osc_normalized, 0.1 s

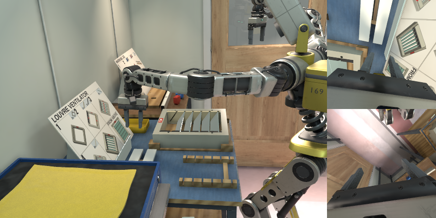R 381 -269 347, 0 0 -100, 0 100 0, 110. L 454 553 128, 6 4 -100, 80 59 7, 42. Base. Camera -426 1225 609, 67 -65 -36, -71 -70 -6

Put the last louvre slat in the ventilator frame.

[0.000, 0.000, 0.000, 0.000, 0.000, 0.000, -1.00, 0.017, 0.078, 0.003, -0.024, 0.028, 0.000, 0.20, 0.000, 0.000, 0.000]
